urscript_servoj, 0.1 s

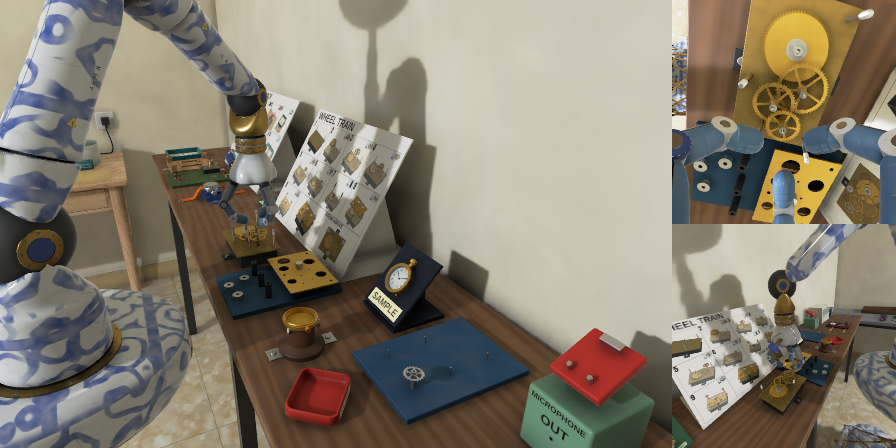R joints -28 22 10 108 -5 50 55, 409 251 948, 0 -1 -100, 97 -25 0, 35, tips 0 -26 133, 22 12 132, -22 13 133. Torso joints 523. Base. Camera 189 -604 1303, 39 84 -38, 90 -43 -1
servoj([-0.4830, 0.3922, 0.1709, 1.8874, -0.0878, 0.8744, 0.9542])
rq_move(192)
set_thumb([0.000, -0.026, 0.133])
set_index([0.022, 0.012, 0.132])
set_middle([-0.022, 0.013, 0.133])
set_torso([0.523])
set_base([0.000, 0.000, 0.0000])

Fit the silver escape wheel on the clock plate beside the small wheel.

servoj([-0.4827, 0.3884, 0.1714, 1.8838, -0.0868, 0.8831, 0.9534])
set_index([0.022, 0.012, 0.133])
